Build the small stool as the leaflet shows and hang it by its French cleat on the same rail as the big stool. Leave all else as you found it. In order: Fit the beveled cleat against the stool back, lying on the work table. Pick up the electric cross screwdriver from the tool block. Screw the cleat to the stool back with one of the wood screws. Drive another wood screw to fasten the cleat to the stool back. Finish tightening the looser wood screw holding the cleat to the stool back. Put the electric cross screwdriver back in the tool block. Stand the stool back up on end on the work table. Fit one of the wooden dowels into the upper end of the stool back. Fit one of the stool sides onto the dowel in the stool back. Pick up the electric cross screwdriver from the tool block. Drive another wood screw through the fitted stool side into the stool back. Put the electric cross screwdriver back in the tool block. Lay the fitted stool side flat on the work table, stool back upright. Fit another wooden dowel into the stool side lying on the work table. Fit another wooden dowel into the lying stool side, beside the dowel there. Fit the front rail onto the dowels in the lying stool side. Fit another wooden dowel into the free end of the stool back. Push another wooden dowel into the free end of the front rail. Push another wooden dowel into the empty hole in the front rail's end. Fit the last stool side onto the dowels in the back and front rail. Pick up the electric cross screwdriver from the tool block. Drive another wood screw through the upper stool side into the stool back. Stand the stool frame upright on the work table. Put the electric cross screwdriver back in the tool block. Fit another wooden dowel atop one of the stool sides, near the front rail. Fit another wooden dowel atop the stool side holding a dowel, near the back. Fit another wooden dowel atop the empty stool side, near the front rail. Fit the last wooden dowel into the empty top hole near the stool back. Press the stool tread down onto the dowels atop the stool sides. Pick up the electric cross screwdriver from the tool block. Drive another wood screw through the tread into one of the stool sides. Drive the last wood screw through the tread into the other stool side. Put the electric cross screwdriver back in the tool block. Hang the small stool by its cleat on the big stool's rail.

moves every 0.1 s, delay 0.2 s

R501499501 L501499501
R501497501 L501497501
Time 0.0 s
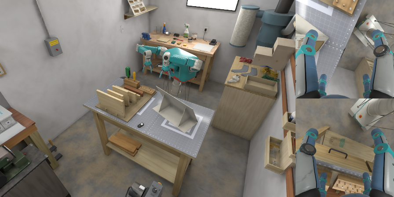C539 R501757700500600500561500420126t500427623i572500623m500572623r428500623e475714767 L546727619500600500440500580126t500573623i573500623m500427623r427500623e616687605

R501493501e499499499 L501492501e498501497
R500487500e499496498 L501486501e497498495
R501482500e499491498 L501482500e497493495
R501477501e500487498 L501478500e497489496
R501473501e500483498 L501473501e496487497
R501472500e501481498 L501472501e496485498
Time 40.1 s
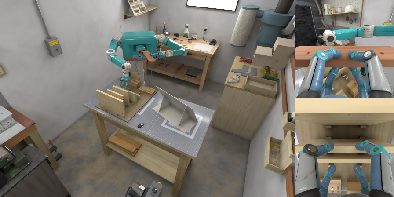C539 R446747598490598483475514596061t500463623i537500623m500537623r463500623e405690664 L508689653405500469478429567024t500518622i518500622m500481622r481500622e608703721

R497506499
R496511498 Li474501484m499528482r527501483
R495516497499500501500
R497520498
R499521500
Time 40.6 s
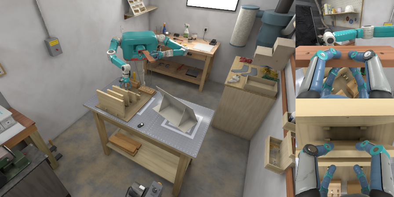C539 R444751597490598484476514596061t500463623i537500623m500537623r463500623e406692664 L508689652405500469478429567024t500518622i518500622m500481622r481500622e608703721

R500516501
R499510501 Li474501484m499528482r527501483
R499503501 Li474501484m499528482r527501483
R500500501 Li474501484m499528482r527501483
Li474501484m499528482r527501483
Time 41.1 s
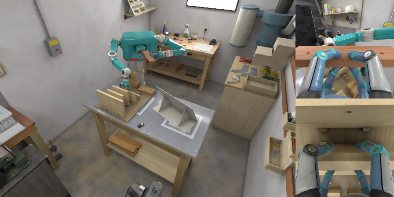C539 R443760596489598483476514596061t500463623i537500623m500537623r463500623e408697665 L508689652405500469478429567024t500518622i518500622m500481622r481500622e608703721

Rt500504500i496500500m500496500r504500500 Li474501484m499528482r527501483
Rt500511500i488500500m500488500r512500500 Li474501484m499528482r527501483
Rt500512500m500488500 Li474501484m499528482r527501483
Rt500512500i488500500m500487500r512500500 Li474501484m499528482r528501483
Rt500512500i488500500m500487500r512500500 Li474501484m499528482r528501483
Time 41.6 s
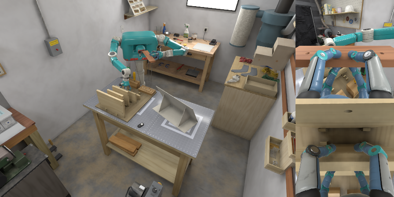C539 R444761596489598483476514596047t500470623i531500623m500531623r469500623e408697665 L508689652405500469478429567024t500518622i518500622m500481622r481500622e608703721

Rt500510500i488500500m500489500r512500500 Li474501484m499528482r527501483
Rt500501500i495500500m500496499r505500500 Li474501484m499528482r527501483
Rt500507496i491500495m500488494r510500495 Li474501484m498528482r528501483
Rt500520488i473500483m500470481r528500482 Li474501484m498528482r528501483
Rt500531478i461500467m500459465r540500466 Li474501484m498528482r528501483
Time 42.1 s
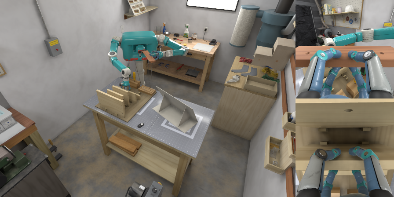C539 R444760596489598483476514596027t500480624i520500624m500521624r479500624e408697665 L508689653405500469478429567024t500518622i518500622m500481622r481500622e608703721

Rt500533475i458500462m500456459r543500460 Li474501484m498528482r528501483
Rt500531476 Li474501484m498528482r528501482
Ri460500464m500456458r543500459 Li474501484m498528482r528501482
Rt500530477m500456459 Li474501484m498528482r528501482
Rr543500460 Li474501484m498528482r528501483
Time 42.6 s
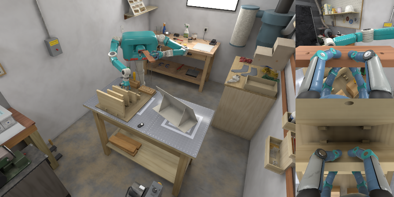C539 R444761597490598484476513596023t500483622i517500622m500519623r480500623e408697665 L508689653405500469478429567024t500518622i518500622m500481622r481500622e608703721

Li474501484m498528482r528501483
R498495498 Li474501484m498528482r528501482
R498490498 Li474501484m498528482r528501482
R498480498 Li474501484m498528482r528501482
R498467499e493481496 Li474501484m498528482r528501482
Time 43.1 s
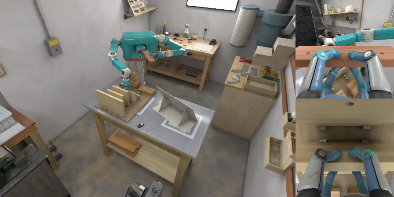C539 R444761597490598485476512596023t500483622i517500622m500519623r480500623e408697665 L508689652405500469478429567024t500518622i518500622m500481622r481500622e608703721

R498457499e491475497 Li474501484m498528482r528501482
R498453500499502501500 Li474501484m498528482r528501482
R501454504501505500500t500529479m499456459 Li474501484m498528482r528501482
R503458508503510498500 Li474501484m498528482r528501482
R503464512505516497500 Li474501484m498528482r528501482
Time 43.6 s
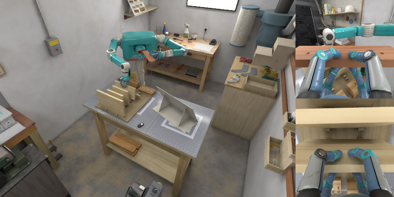C539 R443743597489598485478513597021t500484621i517500622m500519623r481500623e406688664 L508689652405500469478429567024t500518622i518500622m500481622r481500622e608703721

R503469516508523496500 Li474501484m498528482r528501482
R505471519510527495500 Li474501484m498528482r528501482
R505473520511529495500 Li474501484m498528482r528501482
R503474520510529495500t500528480i461501465m499456458r542501459 Li474501484m498528482r528501482
R500475520510530495500 Li474501484m498528482r528501482
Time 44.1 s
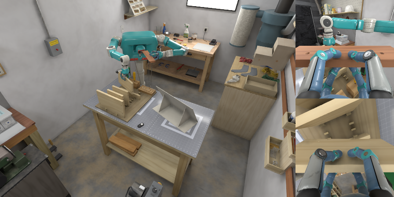C539 R446726604494600501518500598021t500484621i517500622m500519623r481500623e407680663 L508689652405500469478429567024t500518622i518500622m500481622r481500622e608703721

R496476520511530494500 Li474501484m498528482r528501482
R493478520511529494500e478494501 Li474501484m498528482r528501482
R490479520511529495500i461501465m499456458r542501458 Li474501484m498528482r528501482
R487479520510530495500i461501465m499456458r542501458e466496504 Li474501484m498528482r528501482
R484481520510530495500i461501465m499456458r542501458e462498507 Li474501484m498528482r528501482
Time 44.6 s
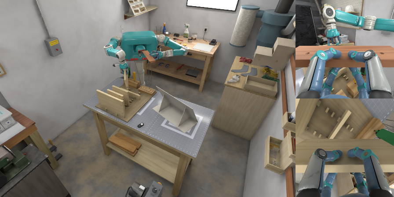C539 R445714615510597520566479572021t500484621i517500622m500519623r481500623e401677664 L508689652405500469478429567024t500518622i518500622m500481622r481500622e608703721

R481481520511529494500i461501465m499456458r542501459e459498510 Li474501484m498528482r528501482
R479483520511529494500i461501465m499456457r542501458 Li474501484m498528482r528501482
R479481520511530494500i461501465m498456458r543501458 Li474501484m498528482r528501482
R478484521511530494500i461501466m498456458r543501458 Li474501484m498528482r528501482
R478482520511530494500i461502466m498456458r543501458 Li474501484m498528482r528501482
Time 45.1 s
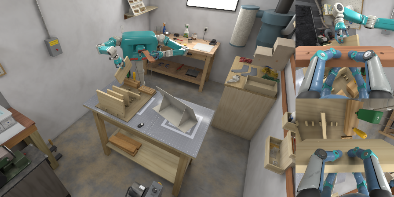C539 R436705625533591526590461521021t500484621i517500622m500519623r481500623e380675668 L508689652405500469478429567024t500518622i518500622m500481622r481500622e608702721

R478482520511530495500i461502465m498456457r542501458 Li474501484m498528482r528501482
R479482521511529495500t499528481i461502466m498456458r542501458 Li474501484m498528482r528501483
R480483520510528494500i461502466m498456458r542501458 Li474501484m498528482r528501483
R482485518509525495500i461502465m498456457r542502458 Li474501484m498528482r528501482
R485488515507520496500i461502466m498456457r543502457 Li474501484m498528482r528501482
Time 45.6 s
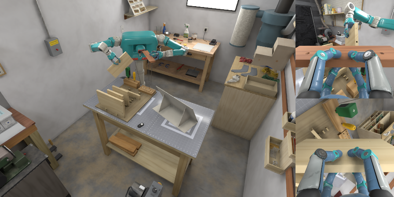C539 R425697635555582518581454463021t500484621i517500622m500519623r481500623e358676680 L508689652405500469478429567024t500518622i518500622m500481622r481500622e608703721

R491491511505514497500t499527481i461502466m498456457r542502458 Li474501484m498528482r528501483
R495493506503508498500i461502465m498457458r542502459 Li474501484m498528482r528501483
R498496503i461502465m498457458r542502459 Li474501484m498528482r528501483
Ri461502465m498457457r542502459 Li474501484m497528482r528501483
Rt499527481i461502465m498457457r542502459 Li474502484m497528482r528501482
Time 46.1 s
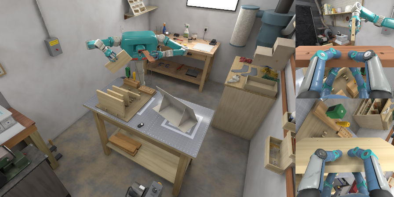C539 R419692640563577509564455438021t500484621i517500622m500519623r482500623e346674692 L508689653405500469478429567024t500518622i518500622m500481622r481500622e608703721

Rt499527481i461502465m498457457r542502459 Li474502484m497528482r528501482
Rt499527481i461502465m498457457r542502459 Li474502484m497528482r528501482 B498500498
Rt499527481i461502465m498457457r542502459 Li474502484m497528482r528501482 B492500491
Rt499527481i461502465m498457457r542502458 L500498503i474502484m497528482r528501482 B483500479
R498497506t499527481i461502465m498457457r542502458 Li474502484m497528482r528501482 B472500467
R497496507i461502465m498457457r542502458 L498496507i474502484m497528482r528502482 B463500455
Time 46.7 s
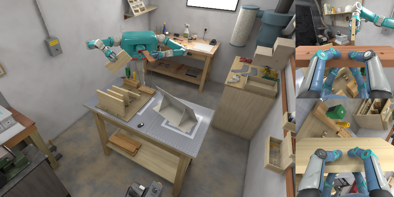C539 R419693641563577509563455437021t500484621i517500622m500519623r482500623e345674695 L507689653405500470479429567024t500518622i518500622m500481622r481500622e607703721

R498496506500501499500i461502465m498457457r542502458 L498497505i474502484m497528482r528502482 B454500443
Rt499527482i461502465m498457457r542502459 Li474502484m497528482r528502482 B447499432
Rt499527482i461502465m498457457r542502459 Li474502484m497528481r528502482 B441499421
Rt499527482i461502465m498457457r542502458 Li474502484m497528481r528502482 B437499409
R499497503t499527482i461502465m498457457r542502458 L499498503i474502484m497528482r528502482 B434499401
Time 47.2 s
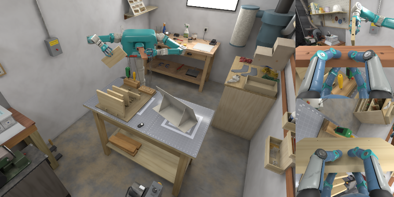C539 R402693673564577500553455429021t500484621i517500622m500519623r482500623e337674735 L492689672401500483488429570024t500518622i518500622m500481622r481500622e601703724

Rt499527482i461502466m498457457r542502459 Li474502484m497528482r528502482 B433498397
R500498501t499527482i461502466m498457457r542502459 Li474502484m497528482r528502482 B433497397
Rt499527482i461502465m498457457r542502458 Li474502484m497528482r528502482 B435496399
Rt499527482i461502465m498457457r542502458 Li474502484m497528482r528502482 B440495403
Rt499527482i461502465m498457456r542502458 Li474502484m497528482r528502482 B445493410
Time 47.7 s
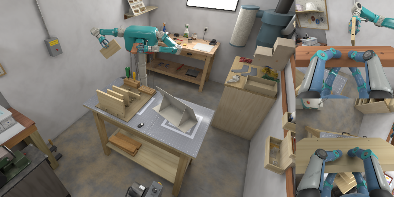C539 R383693728562577483533455417021t500484622i517500622m500519623r482500623e336674805 L469689704400500509506429570024t500518622i518500622m500481622r481500622e588703727

Rt499527482i461502465m498457456r542502458 Li474502484m497528482r528502482 B451492416
Rt499527482i461502465m498457456r542502458 Li475502484m497528482r528502482 B460491426
Rt499527482i461502465m498457456r542502458 L502499499i475502484m497528482r528502482 B471489438
R500499497t499526482i461502465m498457456r542502458 Li475502484m497528482r528502482 B481488450
Rt499526482i461502465m498457456r542502458 Li475502485m497528482r528502482
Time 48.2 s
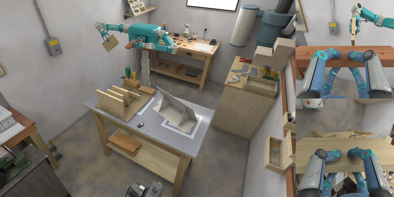C539 R378692774557577471516454412021t500484622i517500622m500519623r482500623e347674858 L457688733404500529521429568024t500518622i518500622m500481622r481500622e578703731

R499499497t499526482i461502465m498457456r542502458 L499499498i475502485m497528482r528502482
Rt499526482i461503465m498457456r542502458 L501498499i475502485m497528482r528502482
R503497499i461503465m498457456r542502458 L504498499i475502485m497528482r528502482
Ri461503465m498457456r542502458 L504498502i475502485m497528482r528502482
R502497503t499526483i461503466m498457456r542502458 Li475502485m497528482r528502482
